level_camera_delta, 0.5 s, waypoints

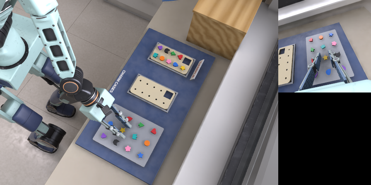R -37 1051 335, 53 80 -29, -48 0 -88, 32. Camera 1098, 2 91 41, 100 -2 0

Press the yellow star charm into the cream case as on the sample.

R499500500500500500468
